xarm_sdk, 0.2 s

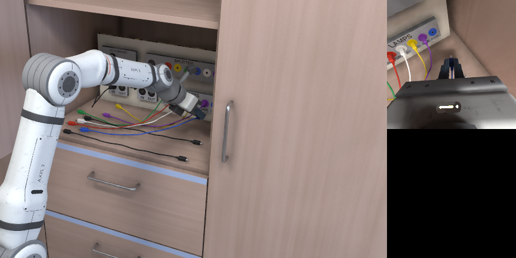R 704 -191 85, 65 -36 -67, -49 -87 0, 11. Base. Camera -530 -619 655, 85 31 -43, 36 -93 5
arm.set_servo_cartesian([704.3, -191.0, 84.9, -179.9, -47.7, -29.2])
arm.set_gripper_position(83)
base.move(0.0, 0.0, 0.0)

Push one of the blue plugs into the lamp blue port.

arm.set_servo_cartesian([726.5, -195.2, 85.7, -179.9, -47.7, -19.2])
arm.set_gripper_position(0)
base.move(-0.1, 0.0, 0.0)
